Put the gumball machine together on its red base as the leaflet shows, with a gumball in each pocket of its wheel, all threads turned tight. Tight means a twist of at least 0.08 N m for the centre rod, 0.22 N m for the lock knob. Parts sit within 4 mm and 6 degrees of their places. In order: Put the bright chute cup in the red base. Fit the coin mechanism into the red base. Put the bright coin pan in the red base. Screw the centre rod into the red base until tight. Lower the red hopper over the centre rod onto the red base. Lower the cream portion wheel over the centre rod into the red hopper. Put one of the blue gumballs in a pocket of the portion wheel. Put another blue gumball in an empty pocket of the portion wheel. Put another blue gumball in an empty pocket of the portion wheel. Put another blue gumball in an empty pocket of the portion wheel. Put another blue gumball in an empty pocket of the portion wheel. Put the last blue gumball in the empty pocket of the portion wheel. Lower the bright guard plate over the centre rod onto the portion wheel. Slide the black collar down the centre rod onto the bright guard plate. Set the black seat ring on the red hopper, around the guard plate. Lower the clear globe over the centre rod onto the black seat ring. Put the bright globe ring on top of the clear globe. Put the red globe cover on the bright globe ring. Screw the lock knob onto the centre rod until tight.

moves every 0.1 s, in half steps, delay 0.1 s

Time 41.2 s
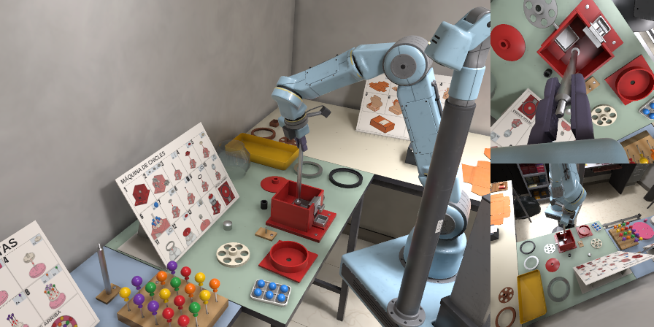C530 R548663548527595516552500414013e598580504

hold
hold
R500502500
R500506500
R500508500
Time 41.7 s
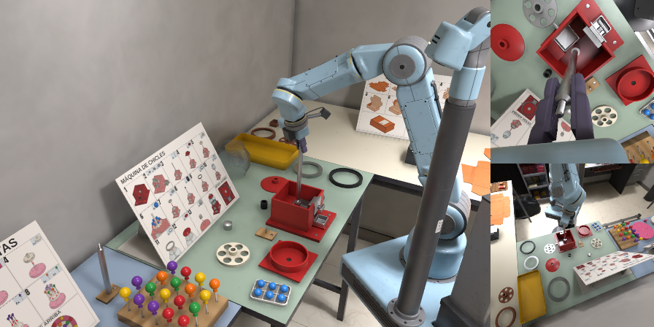C530 R547664548527595516552500414013e597580504

R500508500500504500500
R500504498500522500500
R498500498500544500500
R498500498500560500500e478510504
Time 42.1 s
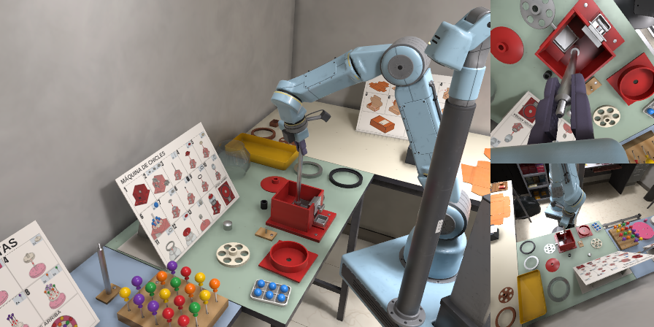C530 R548666548528595514545500411013e596581505

R498500498500566500500
R498500500500542500500
hold
hold
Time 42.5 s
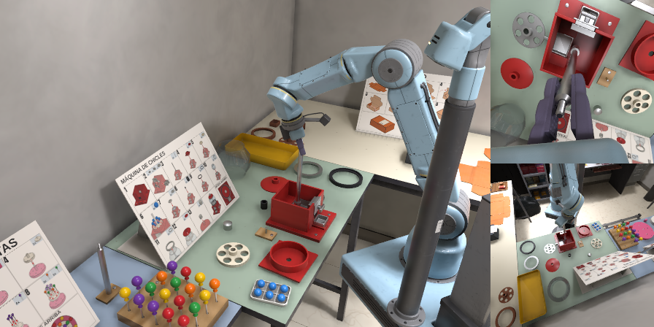C530 R547666547531595501506499400013e592583506

R500500500500500500510
R500500500500500500507
hold
R500500502
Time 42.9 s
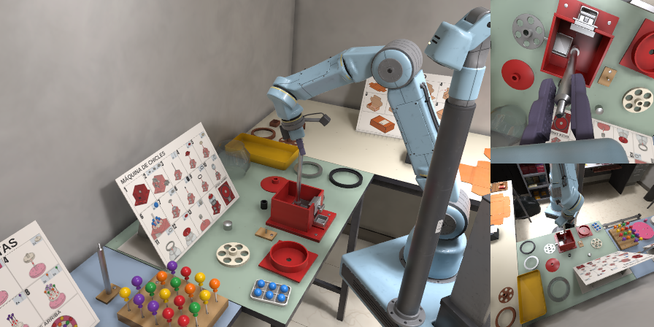C530 R547666547531595501505499400022e592583506

R500500502500494502500
R500500502499466512500
R500500500496438522500
R504500502490426525500
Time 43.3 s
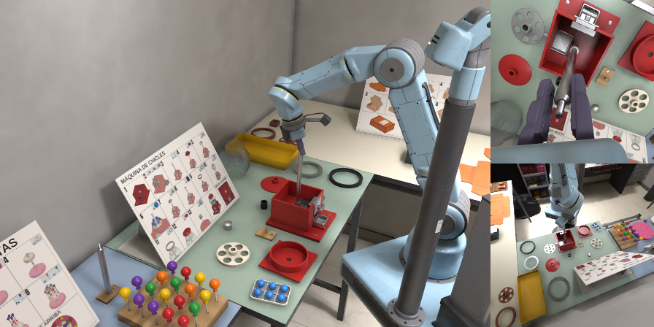C530 R547666547527596504517499401020e595582506

R502502502488422525500
R500502502484424523500
R498500504484428520480
R498500504489454511500
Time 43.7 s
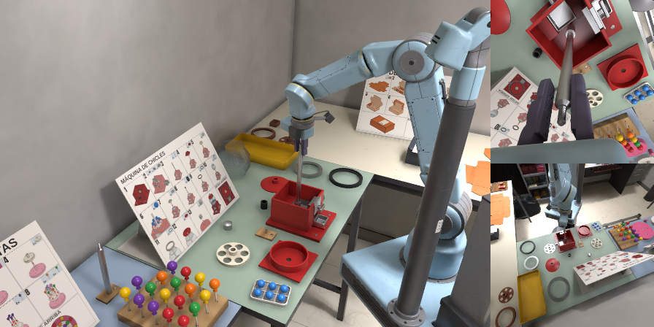C530 R547666547506600505568499427020e604578505

R500500502496484504500
R498500502
hold
hold
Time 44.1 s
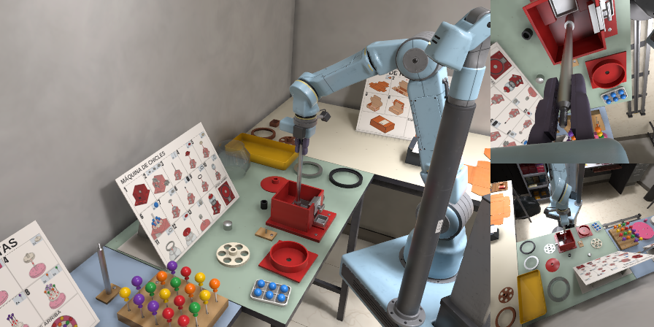C530 R547666548500600501582500442013e606578506

R500500500500506500500
R498500500500540500500
R496500498500578500500
R496500498500598500500
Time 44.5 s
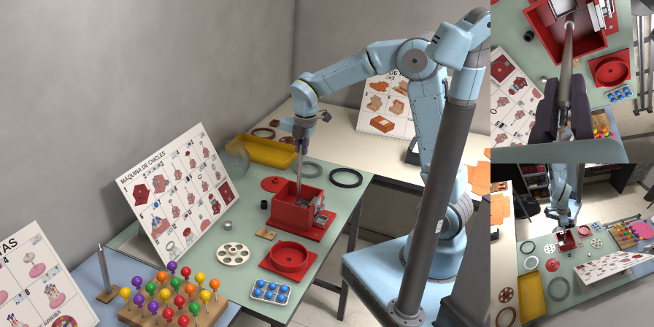C530 R547666548501600501574500432013e606578506

R494500499500602500500
R494500501500602500500
R494500501500600500500
R494500503500600500500
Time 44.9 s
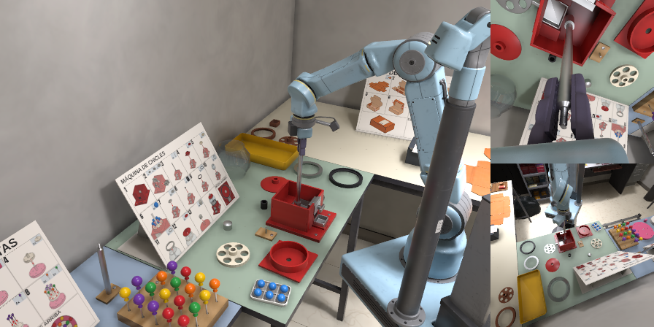C530 R546666547501600500507500400013e604578505

R494500503500602500500
R494500505500604500500e485502487
R496500504502606500500
R496500504502604500500
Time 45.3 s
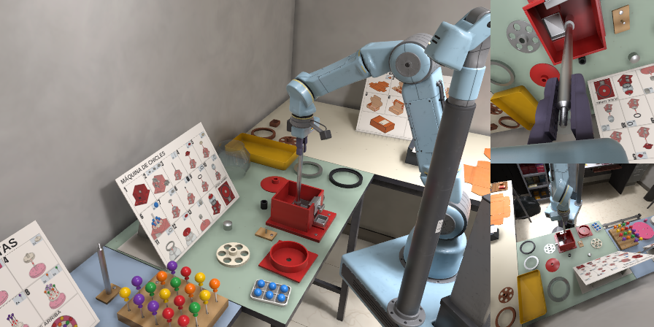C530 R545666547500600499434499425013e601579503

R497500506500606500500
R499500506500606500500
R501500506502604500500
R501500506502604500500
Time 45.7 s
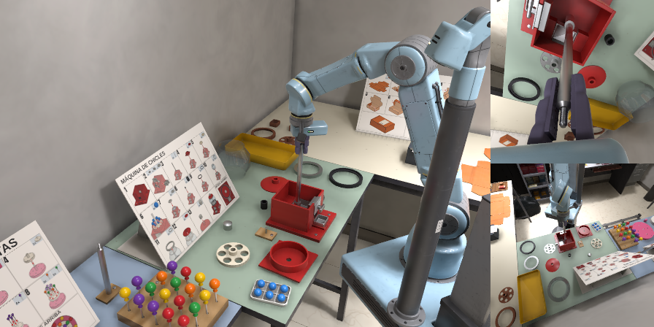C530 R544666549500600499400500496013e599579501

R503500506500606500500
R503500506500604500500
R502500504500604498500
R504500504500604498500
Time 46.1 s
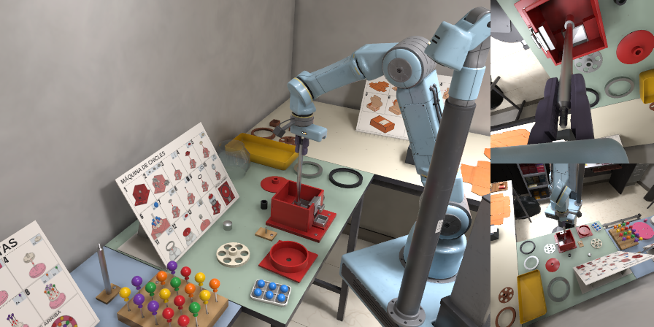C530 R545666550499600499428500569013e597580499

R504500502500604498500e484504479
R504500502500606498500
R504500500500606498500
R504500500500610498500
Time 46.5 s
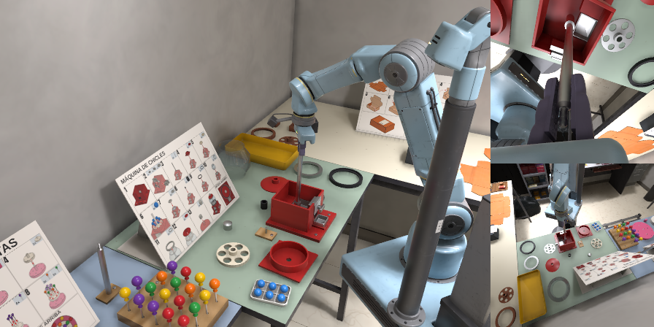C530 R546666550498600499499501600013e594580495

R504500498500612498500
R504500498500610498500
R502500498500580498500
R500500498500538498500
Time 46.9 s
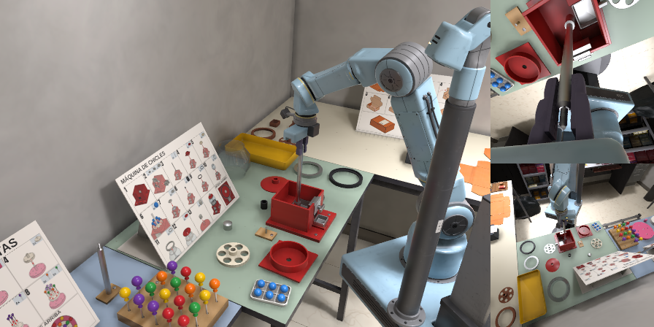C530 R547666550499600500574501568013e591581490

hold
hold
R498500500500498500510
R498500500500498500507
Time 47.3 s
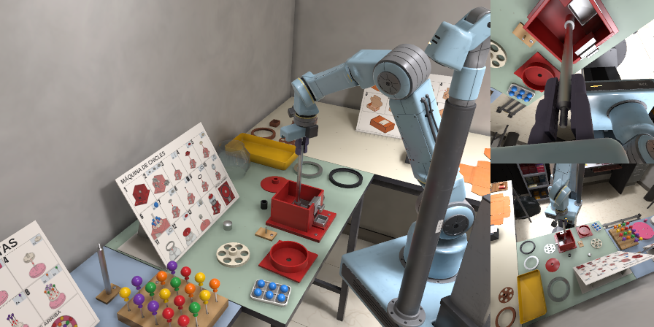C530 R547666550499600500584501554013e590582489

hold
R498500500
R498500500500488500500
R498500504498448500500
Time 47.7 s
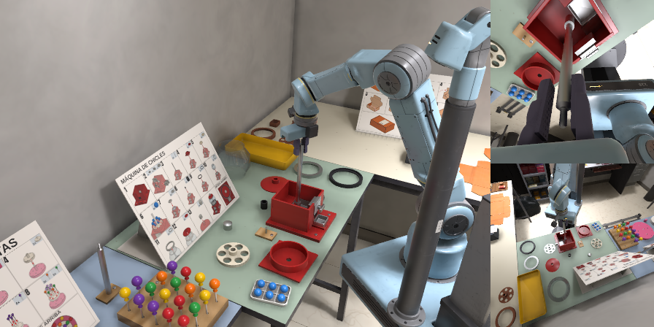C530 R547666550499600500584501554020e590582489

R497500506498408500500
R495500507500392500500
R494500503500392500500
R494500501500394500500
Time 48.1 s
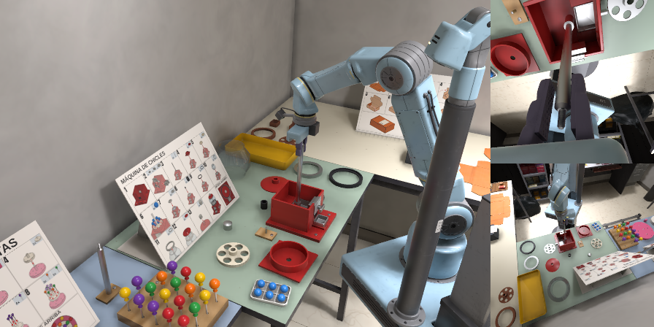C530 R546666551499600500540501592020e593581493

R492500501500394500500
R492500499500394500500
R494500497500396500500
R495500494500396500500
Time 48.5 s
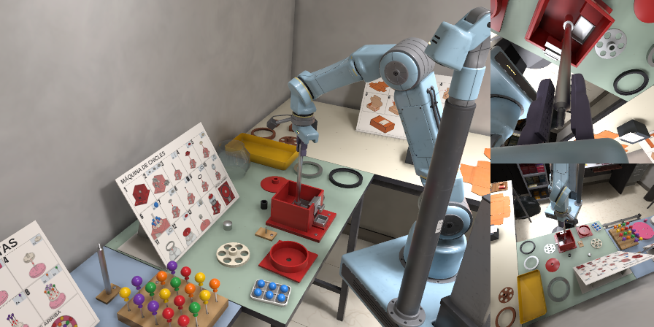C530 R545666551499600499461500592020e595580498

R493500495500394500500
R495500494500396500500
R497500492500394500500e505500506
R499500492500394498500
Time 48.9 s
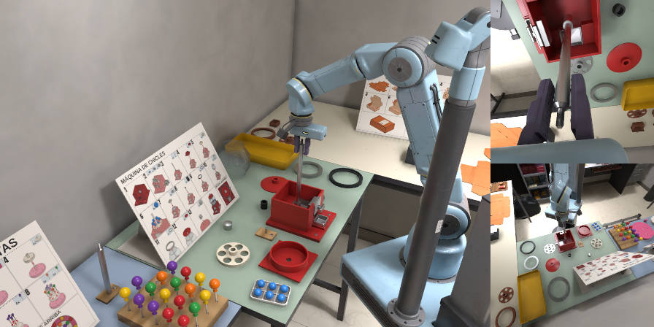C530 R544666550499600499407499536020e598579501

R499500492500396498500
R503500494500394500500
R505500493500394500500
R503500494500396500500
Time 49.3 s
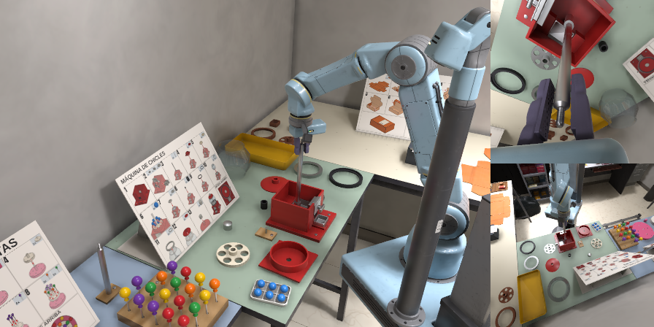C530 R544666548500600499410500457020e600579502

R506500495498396500500
R508500497500394500500
R508500497500398500500
R506500497500398500500
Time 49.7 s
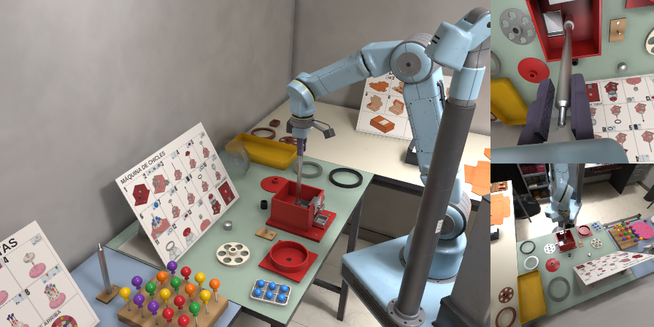C530 R545666547501600500468500405020e603578504

R506500501500398500500
R508500501498400500500
R506500503498400500500
R503500508500402502480
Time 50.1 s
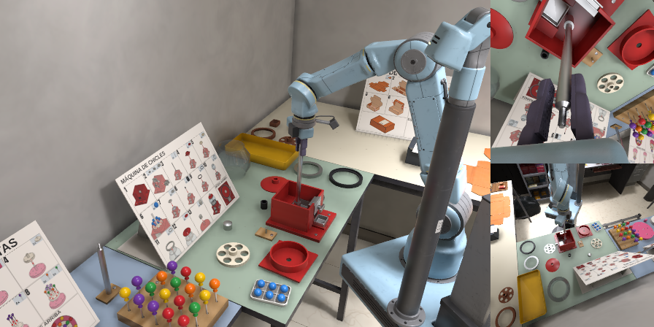C530 R547666547501600500544500410020e605578506

R501500506500430502500e502500500
R500500504500470500500
hold
R500500502500502500500
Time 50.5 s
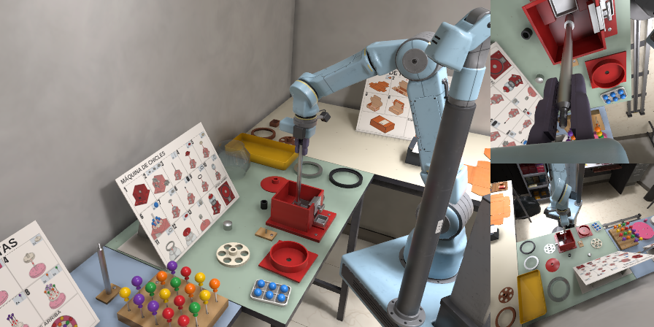C530 R547666548500600501582500443013e606578506

R498500500500532500500
R496500498500574500500
R496500498500596500500
R494500499500600500500
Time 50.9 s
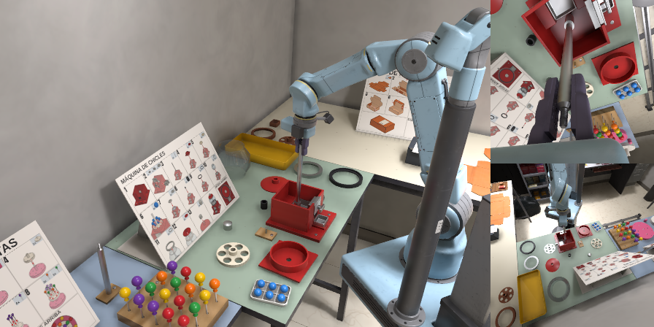C530 R547666547500600500565500424013e605578506

R494500499500602500500
R494500501500602500500
R494500501500602500500
R494500503500604500500
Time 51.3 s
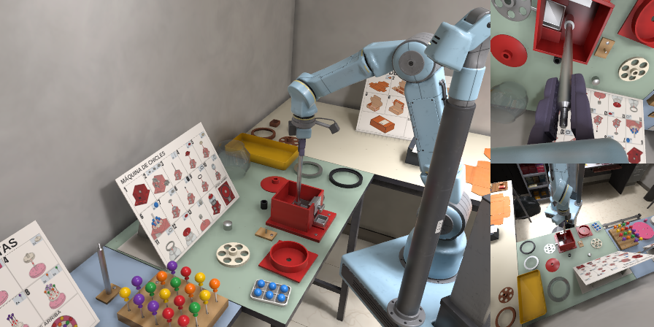C530 R546666547500600500493500400013e603578504

R494500505500604500500
R494500505500606500500
R496500504500606500500
R497500506500606500500
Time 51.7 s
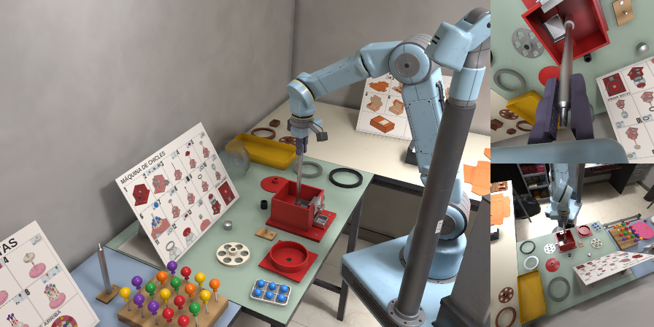C530 R545666548500600499424499435013e601579503

R499500506500606498500
R501500506500604498500
R501500506500604500500e485502485
R503500506500606500500
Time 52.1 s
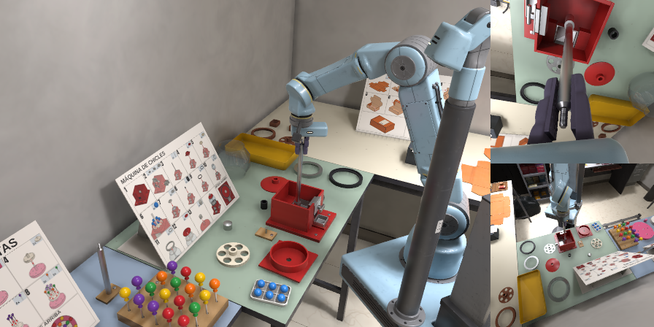C530 R544666549499600499401500510013e599579501

R503500506500606500500
R504500504500606500500
R504500504500606500500
R504500504500604500500
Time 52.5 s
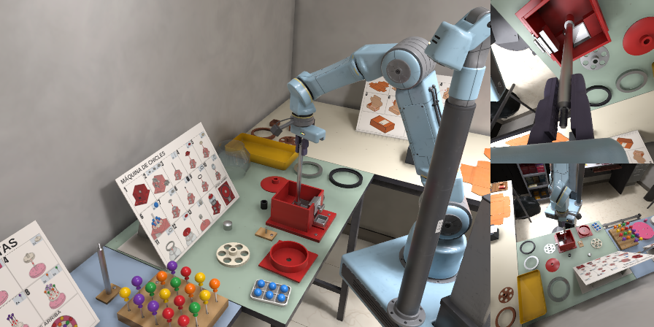C530 R545666550499600499440500580013e596580498

R504500502500604500500
R504500500500606500500
R504500500500606500500
R504500498500606500500
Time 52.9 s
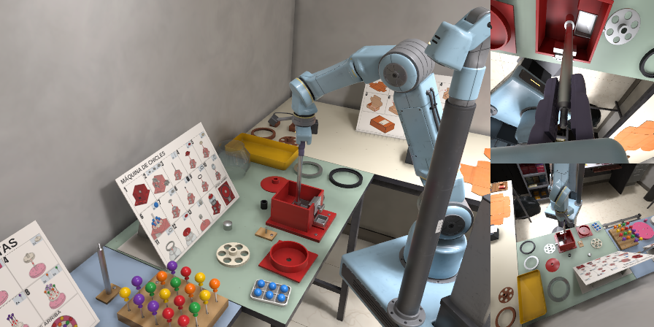C530 R546667550499600500516501599013e594580495

R504500498500608500500
R502500498500592500500e480508474
R500500498500548500500
R500500500500514500500
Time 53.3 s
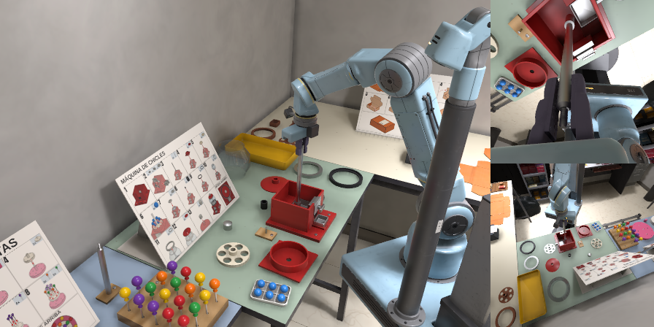C530 R547667550499600500580501560013e590582490

hold
hold
R498500500500498500510
R498500500500498500507
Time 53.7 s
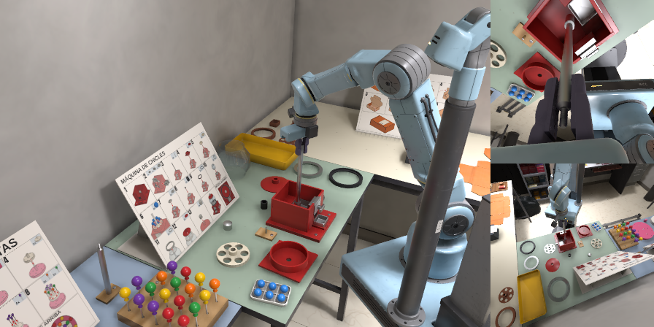C530 R547667550499600500584501554013e590582489

R498500500500500500500
hold
R498500500500482500500
R498500504500438500500
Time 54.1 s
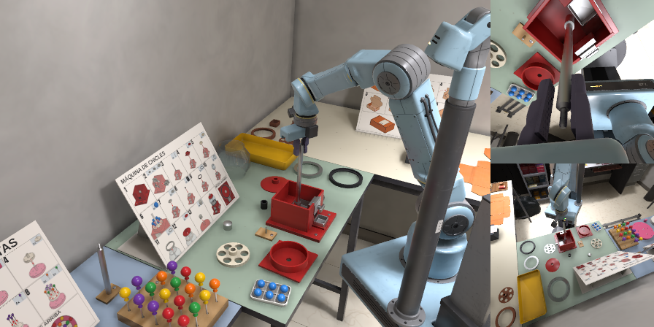C530 R547667550499600500584501554020e590582489

R497500506500402500500
R494500505500392500500
R494500503500394500500
R492500501500394500500
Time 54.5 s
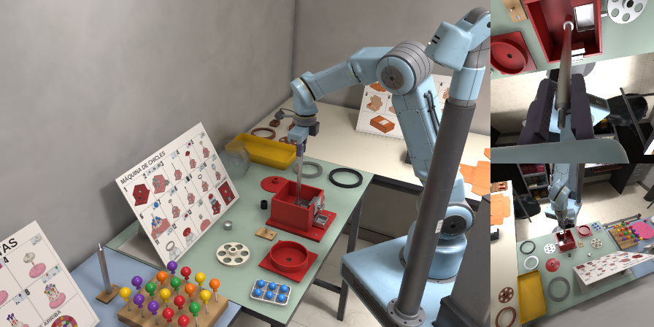C530 R546667551499600500537500593020e593581493

R492500501498394500500
R494500499498394498500
R494500497500394500500
R493500495500394500500
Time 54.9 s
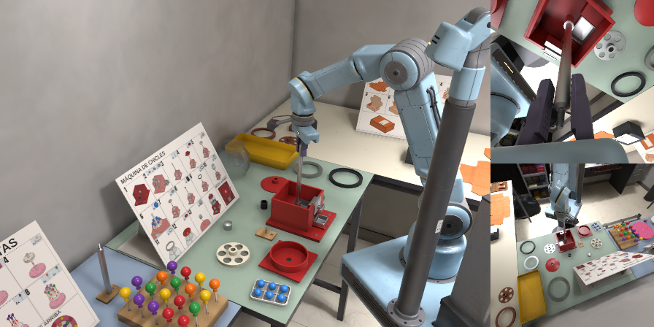C530 R545667551499600499457501590020e595580498

R495500494500396500500
R495500494500396500500
R497500492500396500500
R499500492500394500500
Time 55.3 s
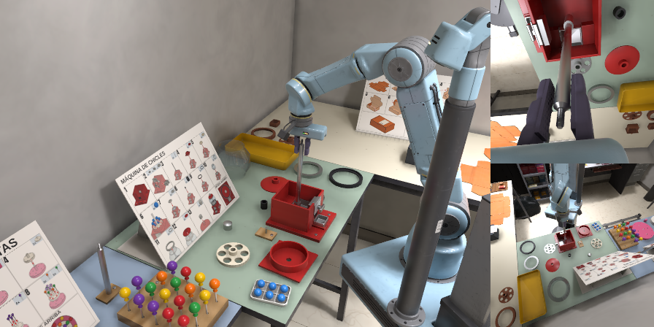C530 R544666549500600499405500531020e598580501

R501500494500394500500e506498503
R503500494500394500500
R503500492500394500500
R505500493500396500500
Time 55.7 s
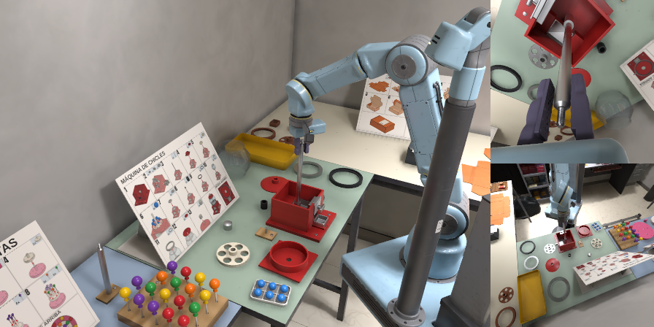C530 R544667548500600499412500452020e600579502

R506500495500398500500
R508500497500398500500
R508500499500400500500
R508500499500398500500
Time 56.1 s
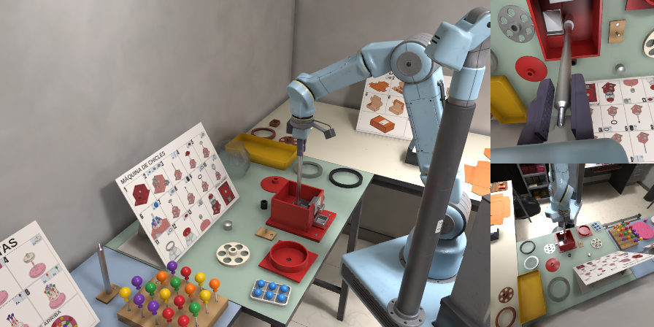C530 R545666547500600500472500404020e603578504

R506500501500400500500
R506500501500398500500
R505500506500398500500
R503498508500402500480
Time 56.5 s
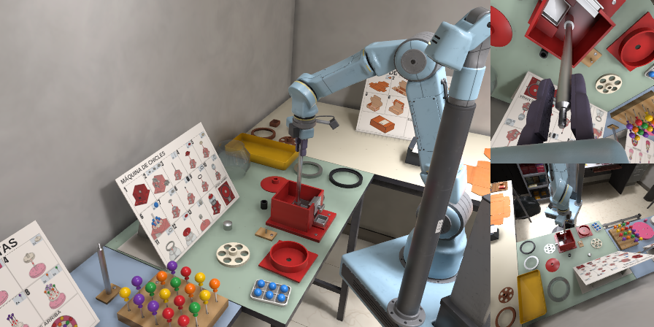C530 R547667547501600500547500412020e605578506

R503500506498436500500
R500500504500474500500
hold
R500500502500504500500
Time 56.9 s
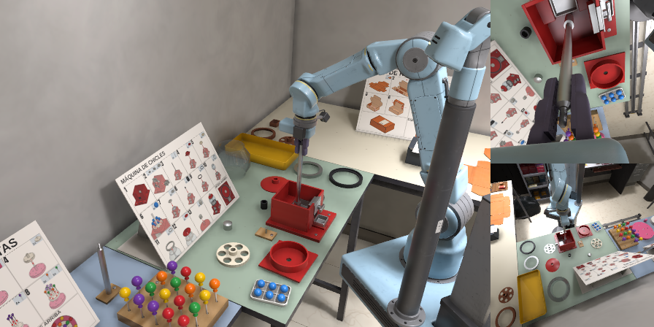C530 R547666548500600501583500445013e606578507

R498500502500536500500
R498500500500578500500
R496500498500600500500e487500487
R496500500500604500500
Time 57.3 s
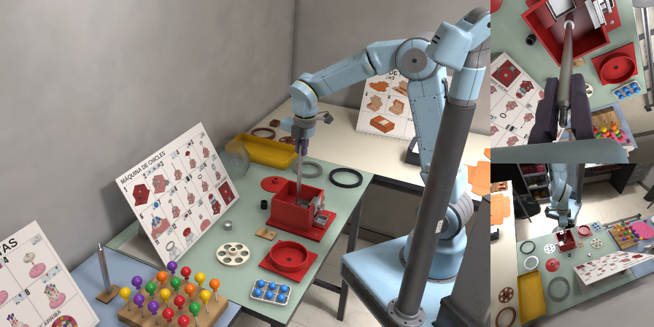C530 R547666547500600500565500424013e606578507

R496500500500604500500
R496500500500602500500
R496500502500602500500
R496500502500602500500
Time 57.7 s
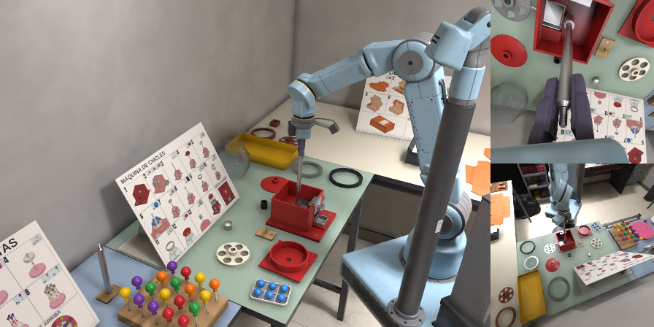C530 R545666547500600500493500400013e603578505

R496500502500602500500
R496500504500604500500
R498500504500604500500
R498500504500604498500
